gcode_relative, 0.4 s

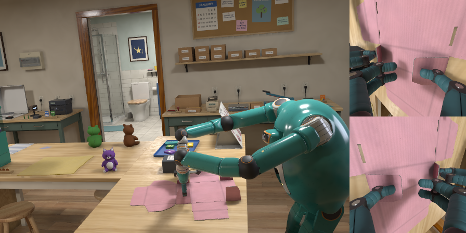R 595 -44 59, -2 56 -83, -3 83 56, 43, tips 0 -32 131, 12 27 130, -12 28 131. L 593 68 59, 2 -55 -83, -2 83 -55, 42, tips 0 32 130, 12 -28 130, -12 -28 131. Base. Camera 523 1587 732, 6 -98 -21, -100 -4 -8

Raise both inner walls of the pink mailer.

T1 G91 G1 X-23.9 Y-49.0 Z37.4 A-14.0 B-0.4 C0.0 S39.6
T1 M100 (thumb) 0.0 3.0 -0.3
T2 G91 G1 X-27.5 Y46.8 Z38.2 A13.8 B0.6 C0.1 S39.9
T2 M100 (thumb) 0.0 -3.6 -1.1
